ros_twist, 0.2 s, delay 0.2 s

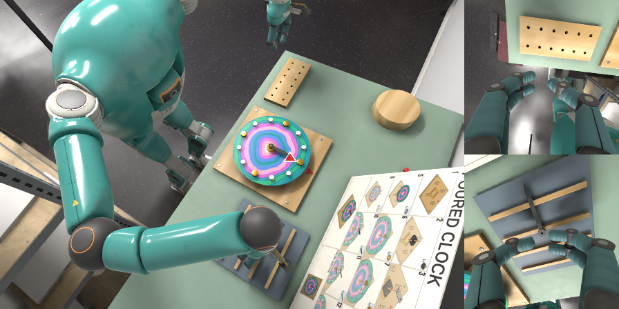R 594 -287 887, 1 1 -100, -34 -94 -2, 19, tips 0 -19 130, 12 18 130, -12 17 130. L 390 265 972, 0 0 -100, -1 -100 0, 20, tips 0 19 145, 12 -18 147, -12 -18 147. Base. Camera 625 -363 1594, -27 33 -90, 89 45 -10

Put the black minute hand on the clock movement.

right_twist: {linear: {x: -0.008, y: 0.001, z: -0.047}, angular: {x: 0.00, y: 0.00, z: 0.03}}
right_gripper: {position: 0.019}
right_thumb: {thumb_x: 0.000, thumb_y: 0.000, thumb_z: 0.000}
right_index: {index_x: 0.000, index_y: 0.000, index_z: 0.000}
right_middle: {middle_x: 0.000, middle_y: 0.000, middle_z: 0.000}
left_twist: {linear: {x: 0.000, y: 0.000, z: 0.000}, angular: {x: 0.00, y: 0.00, z: 0.00}}
left_gripper: {position: 0.020}
left_thumb: {thumb_x: 0.000, thumb_y: 0.000, thumb_z: 0.000}
left_index: {index_x: 0.000, index_y: 0.000, index_z: 0.000}
left_middle: {middle_x: 0.000, middle_y: 0.000, middle_z: 0.000}
cmd_vel: {linear: {x: 0.000, y: 0.000}, angular: {z: 0.00}}
